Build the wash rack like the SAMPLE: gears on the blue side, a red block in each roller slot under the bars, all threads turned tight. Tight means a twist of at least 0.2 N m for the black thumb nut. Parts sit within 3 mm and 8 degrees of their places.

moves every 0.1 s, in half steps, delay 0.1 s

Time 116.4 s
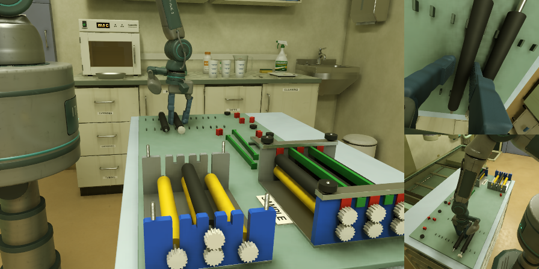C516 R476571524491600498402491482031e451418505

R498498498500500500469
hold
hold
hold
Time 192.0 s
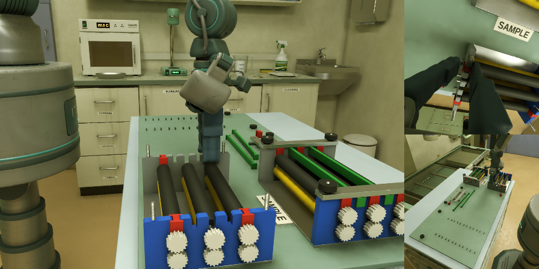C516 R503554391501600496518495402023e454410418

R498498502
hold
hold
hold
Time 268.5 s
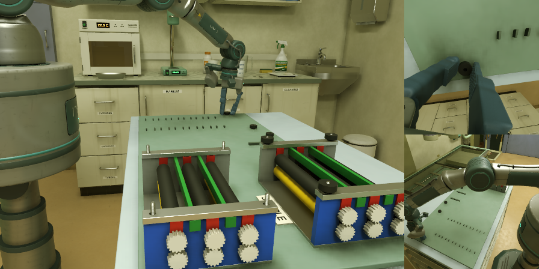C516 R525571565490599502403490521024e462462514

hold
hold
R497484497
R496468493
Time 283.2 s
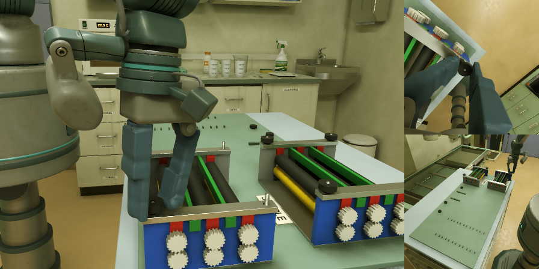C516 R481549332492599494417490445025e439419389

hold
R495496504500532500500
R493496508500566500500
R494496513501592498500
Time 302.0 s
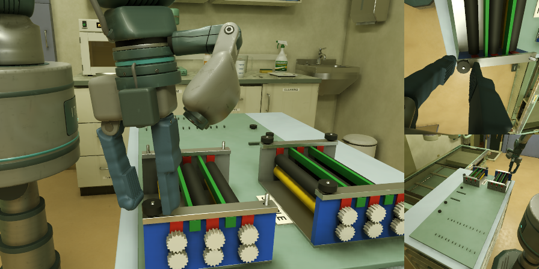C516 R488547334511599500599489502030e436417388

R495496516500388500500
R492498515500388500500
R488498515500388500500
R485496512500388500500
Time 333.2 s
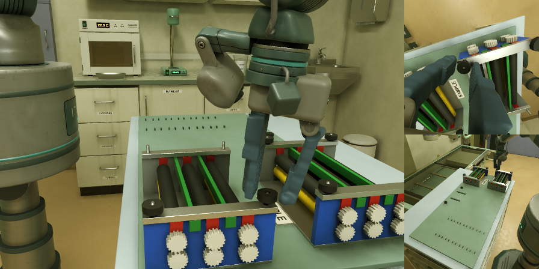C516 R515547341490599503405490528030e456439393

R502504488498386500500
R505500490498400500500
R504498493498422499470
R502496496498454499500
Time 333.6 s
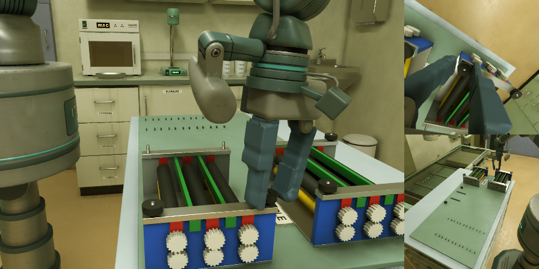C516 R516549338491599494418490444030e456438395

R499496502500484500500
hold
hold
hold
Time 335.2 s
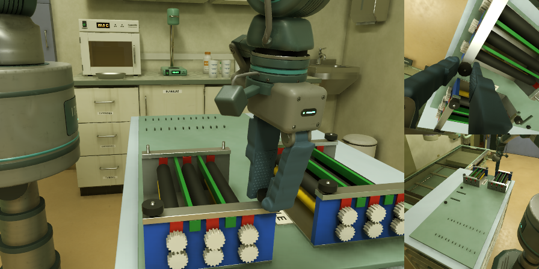C516 R518549343497599510474490596024e455440392

R512496501500618498500
R512496499502618498500
R511496494502616499500
R509496492502616499500
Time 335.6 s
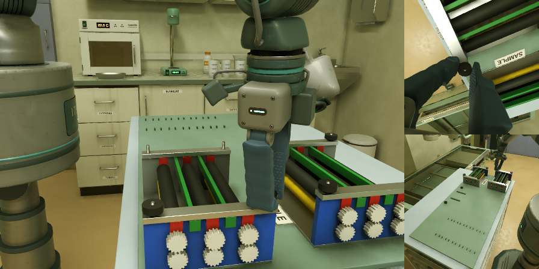C516 R521549343506599508557490582024e454438392

R507496490500616497500
R505496489499616497500
R502496488501616498500
R498496488500616498500
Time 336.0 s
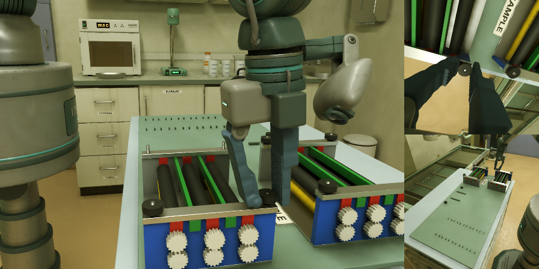C516 R523549341510600501599490510024e453435393

R495496488500618498500
R492496488499618498500
R490496490499616498500
R488498492499616498500
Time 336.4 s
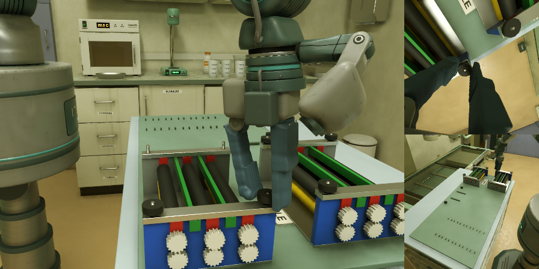C516 R521549338506600492564490424024e454434395

R486498495500616497500
R486498498501614498500
R485498501500600500500
R488496502500580500510
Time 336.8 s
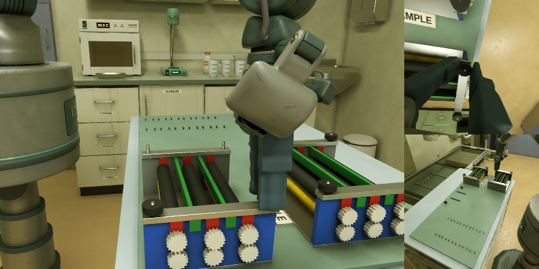C516 R519549337500599490497490401024e455435395

R492496501500546500505
R494496502500518500500
hold
hold
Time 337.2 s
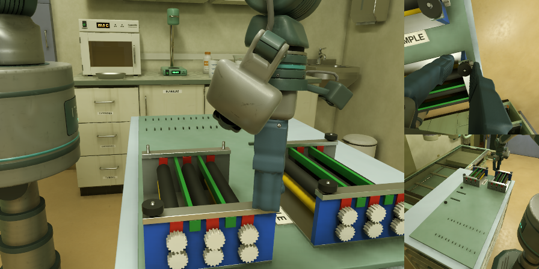C516 R518549337497599490468490406030e455436395

hold
hold
hold
hold
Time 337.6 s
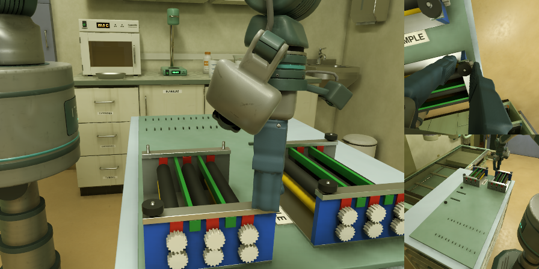C516 R518549337497599490468490406030e455436395

R502494499500468500500
R506490498498434501500
R510486499498408501500
R512488502500392500500
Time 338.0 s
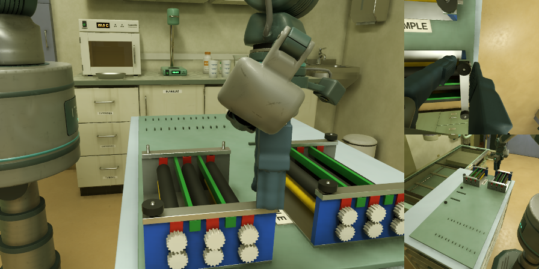C516 R519548336500599489499489401030e455435395

R512492506500384500500
R510496509498384500500
R509496513498384499500
R508496516500382500500
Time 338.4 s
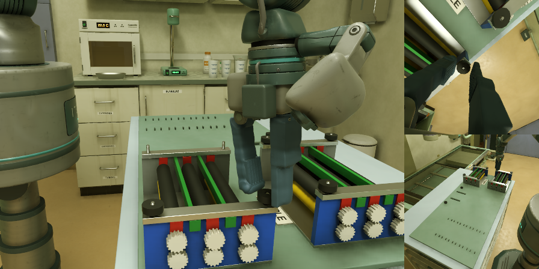C516 R523547338508599493581490442030e454433395

R504496517500382500500
R500496518500384500500
R496496517500384500500
R492496516500382498500
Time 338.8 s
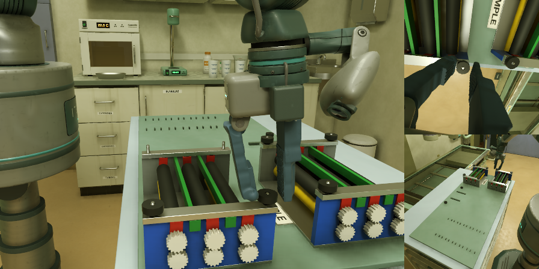C516 R523547341510600502597490524030e453434394

R487498516500382500500
R486498513500384500500
R485498511500384500500
R483496508500384500500
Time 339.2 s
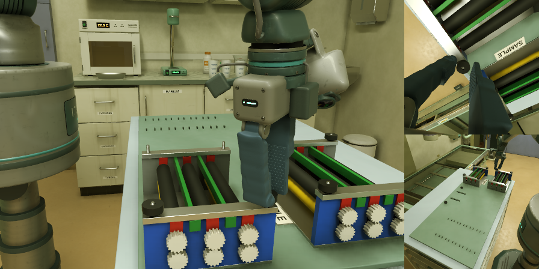C516 R522547344506599509553490584030e454436393

R481496504500382500500
R482498502498382501500
R482498499498384500500
R482496495500384502500
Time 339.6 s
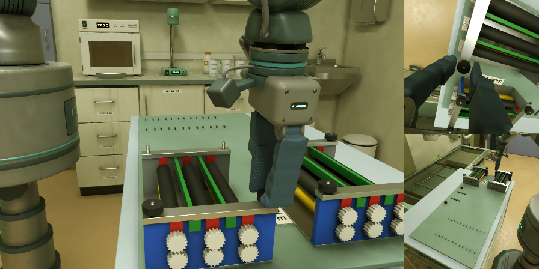C516 R518547344497599510470490595030e454438393

R484496492499384502500
R488498490499384502500
R490498487499384499500
R494502487499384498500
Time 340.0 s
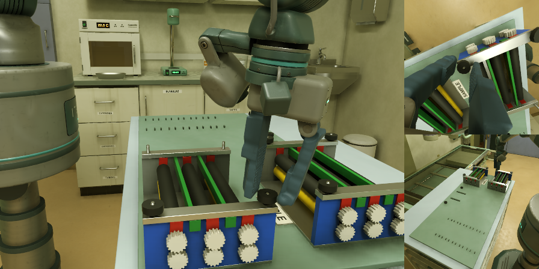C516 R516547341490599503405490529030e456439393

R497504486498384501500
R502506488498386502500
R505502490498400500500
R504498493498420499470
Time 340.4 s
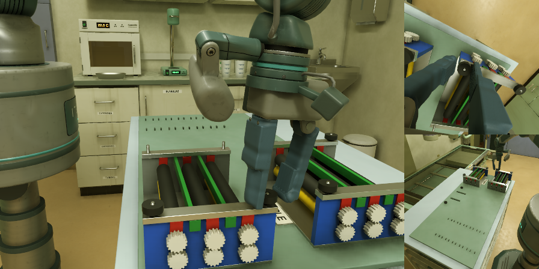C516 R516549339490599496410489458030e456439394

R502496496498454499500
R499496502500484500500
hold
hold
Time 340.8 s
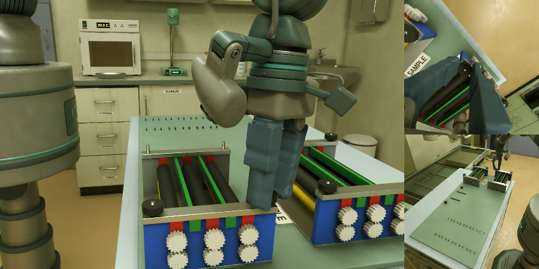C516 R517549338492599493426490434024e456438395

hold
R496496505500532500500
R494496508500566500500
R494496513501592498500
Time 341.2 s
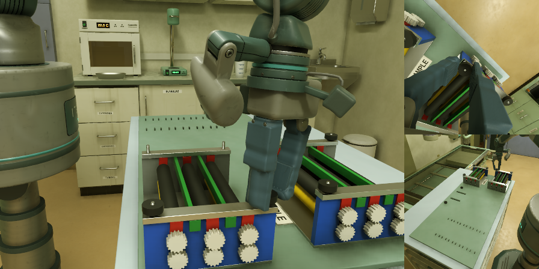C516 R516549338491599494416489446024e456438395

R495496515501608498500
R498496516501614498500
R499496516500616500500
R503496516502618500500
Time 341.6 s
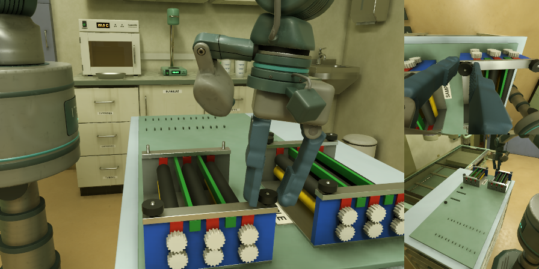C516 R516549341490599502403490522024e456440394

R505496513502616499500
R508496512502616499500
R510496510501616499500
R512496507501616498500
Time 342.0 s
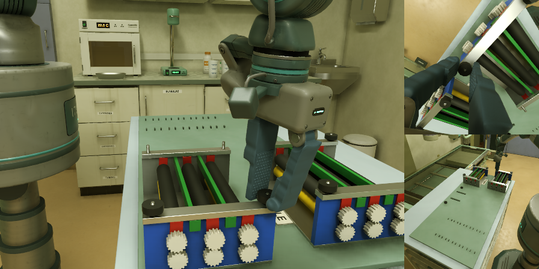C516 R518549343495599509454490588024e456441392

R511496504501616498500
R512496501500616498500
R512496499502618500500
R511496494502618499500
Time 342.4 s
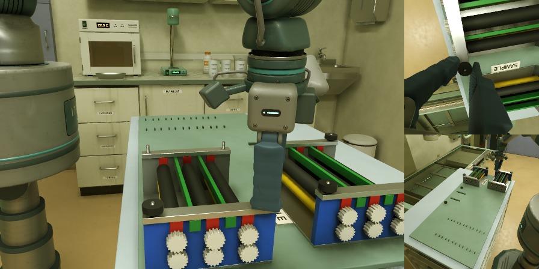C516 R521549343505600509547490588024e454438392

R509496492502616499500
R507496490500616497500
R505496489499616497500
R502496488501616498500
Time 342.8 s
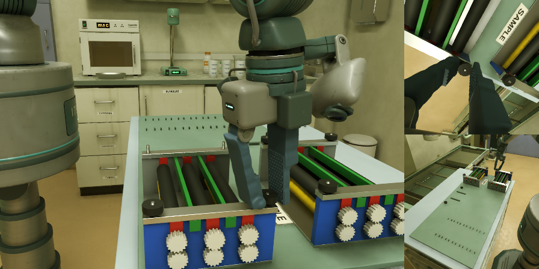C516 R522549341510600503594490531024e454436393

R498496488500616498500
R495496488500616498500
R493496490499616498500
R491496491499618498500
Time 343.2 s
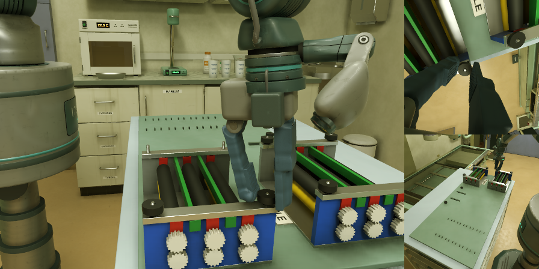C516 R522549339509600495585490449024e454434394

R488496492499618498500
R486496495500616500500
R486496498500614500500
R485496501500600500500
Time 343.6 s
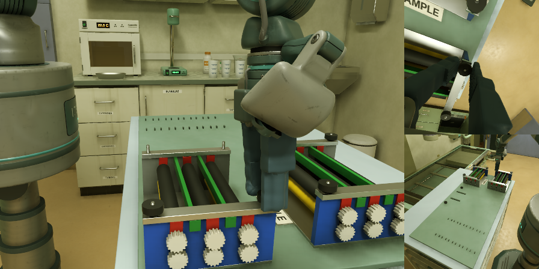C516 R519549337500599490506490401024e455435395

R488496502500580500510
R492496501500546500506
hold
hold
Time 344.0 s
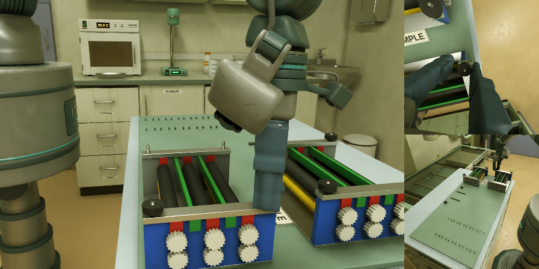C516 R518549337497599490468490406033e456436395

hold
hold
hold
hold
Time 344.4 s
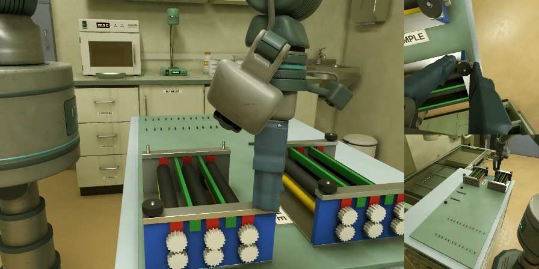C516 R518549337497599490469490406030e456436395

hold
R501494502499470498500
R506490500499436498500
R510486499500408500500
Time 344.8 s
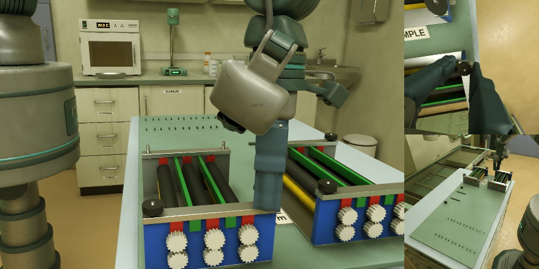C516 R519548337500599490491490401030e455435395

R510488500498392500500
R512492504498384500500
R512494509498382500500
R509496513500384500500
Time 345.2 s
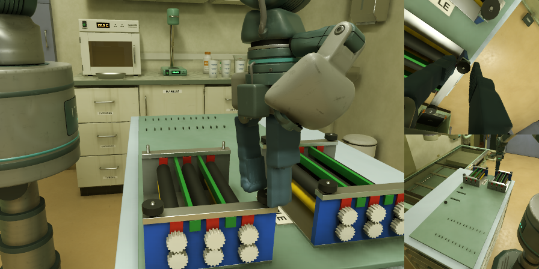C516 R522547337506599491559490420030e454433395

R506496515500384500500
R504496517500382500500
R500496518499382498500
R496498517500384498500
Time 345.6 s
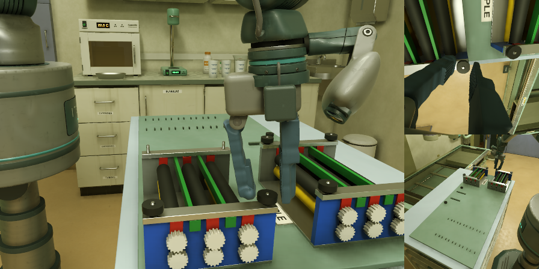C516 R523547340510599499599490493030e454434394

R492498516500384500500
R489498516500382500500
R485496515500382500500
R483496510500384500500
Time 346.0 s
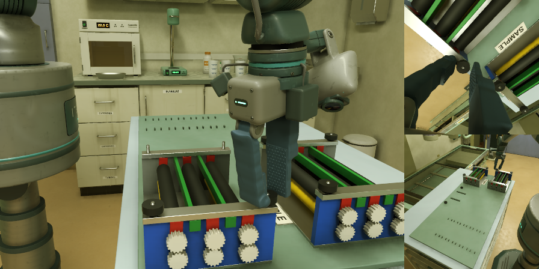C516 R522547343508599508570489571030e454436393

R483496508499384501500
R482498505498384501500
R480498504500384500500
R482496497500384500500
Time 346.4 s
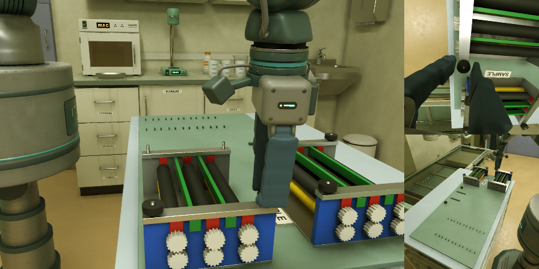C516 R519547344498599510481490598030e455438393

R483496494500382500500
R486496493498382499500
R488498490497384501500
R490498487499384501500
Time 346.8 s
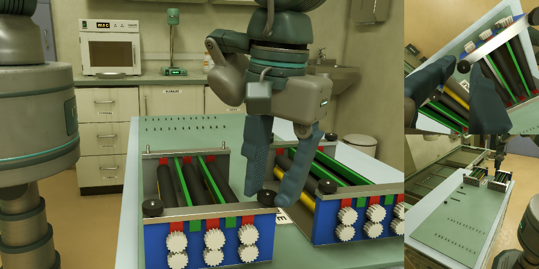C516 R516547342492600505413490549030e455439393

R494504487498384501500
R498504488498384501500
R500504488498386500500
R503500490498400500500
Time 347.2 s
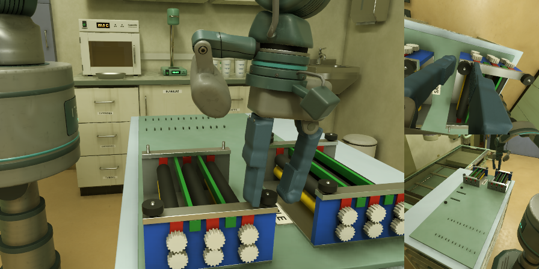C516 R516549339490599497407490466030e456439394

R504498493498422499470
R502496496500454500500
R500498500500484500500
R499498502
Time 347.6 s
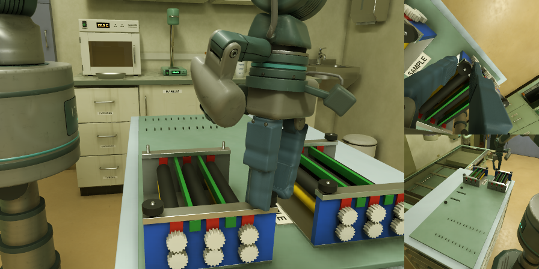C516 R517549338492599494426490434025e456438395

hold
hold
hold
hold
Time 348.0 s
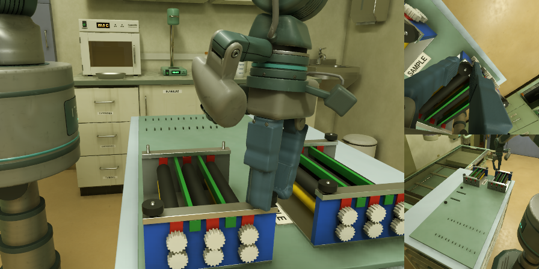C516 R517549338492599493426489434024e456438395

R497498500
hold
hold
R495498503500532500500
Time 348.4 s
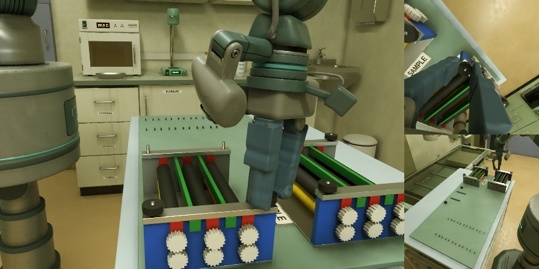C516 R517549338492599493426490434024e456438395

R492498507500566500500
R493498510501592498500
R494498513501608498500
R496498514501616498500
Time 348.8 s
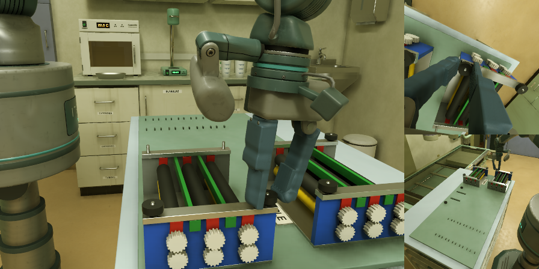C516 R516549340490599498403490479024e456439394

R499498514500618500500
R502498514502618500500
R505498513502618499500
R507498510502618499500
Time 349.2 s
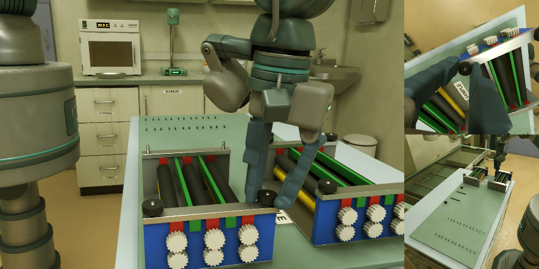C516 R517549342492599506421490560024e456441393

R509498508501618499500
R510498506501618498500
R511498504500618500500
R510498499502618500500
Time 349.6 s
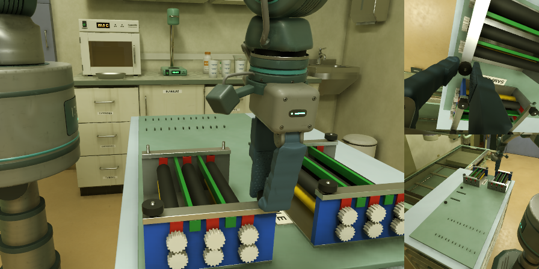C516 R519549344500599510495490599024e455440392

R510498497502618498500
R509498495501616497500
R507498493502616499500
R506498489501618499500
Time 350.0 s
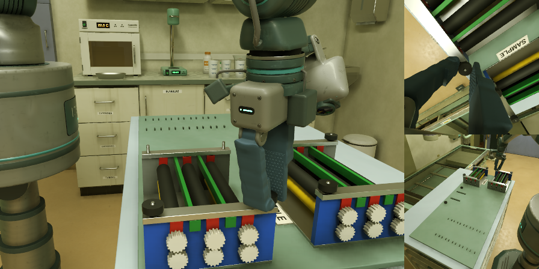C516 R522549343507600507572490568024e454437392

R503498488501618498500
R501498487501616498500
R498498488500616498500
R495498488500616498500
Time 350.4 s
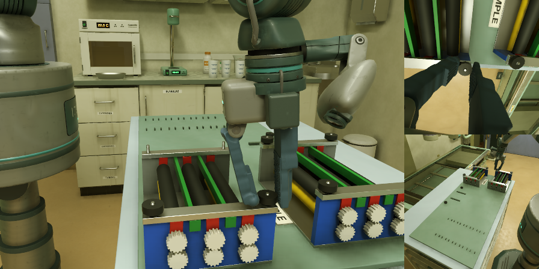C516 R522549340510600499599490489024e453435393

R492498488499616498500
R490498490499618498500
R488498492499618498500
R486498495498616499500
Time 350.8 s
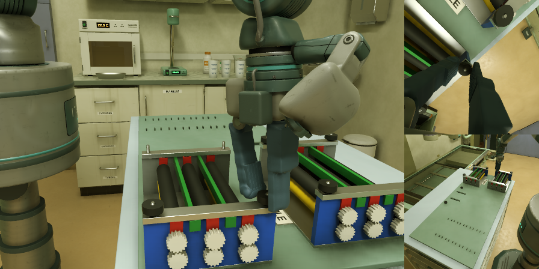C516 R521549338505600492555490417024e454434394

R486498498500614500500
R486498499500600498500
R488498500500580498510
R492498501500546500506
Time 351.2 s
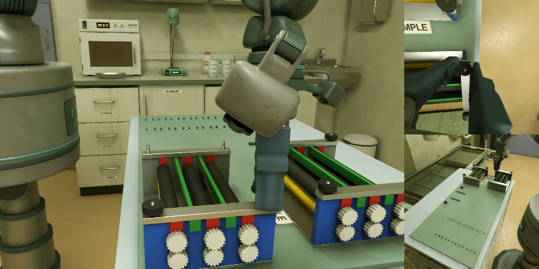C516 R518549337498599490475490404024e455436395

hold
R496498501500502500500
hold
hold
